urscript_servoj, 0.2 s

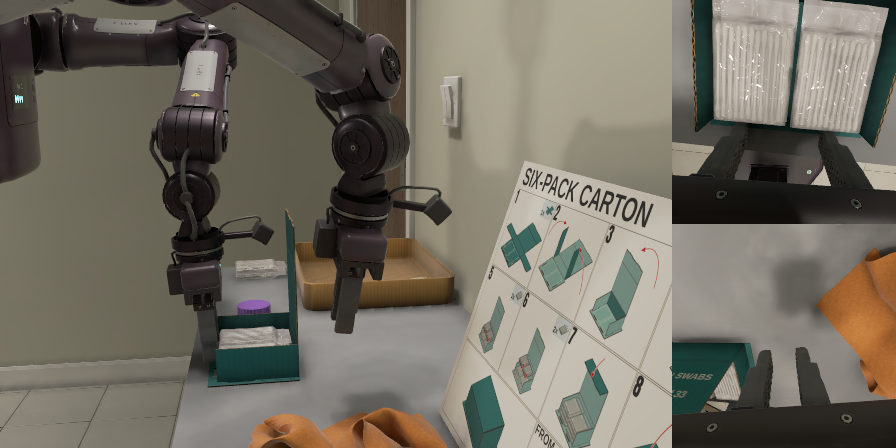R joints 104 39 -122 87 -65 24 -40, 510 -206 109, -13 17 -98, -4 -98 -17, 21. L joints 91 0 -117 101 -64 -7 7, 358 -44 31, 7 0 -100, -3 -100 0, 64. Torso joints 746. Base. Camera 359 -986 373, 18 97 -19, 98 -19 -2
servoj([1.8067, 0.6760, -2.1263, 1.5197, -1.1259, 0.4117, -0.6917]) # right
rq_move(207) # right
servoj([1.5964, 0.0071, -2.0407, 1.7541, -1.1139, -0.1305, 0.1238]) # left
rq_move(106) # left
set_torso([0.746])
set_base([0.000, 0.000, 0.0000])

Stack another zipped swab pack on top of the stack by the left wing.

servoj([1.8070, 0.6764, -2.1261, 1.5208, -1.1259, 0.4112, -0.6911]) # right
servoj([1.6190, 0.0274, -2.0179, 1.8133, -1.1392, -0.1288, 0.1589]) # left
rq_move(79) # left
set_base([0.000, 0.000, -0.0001])
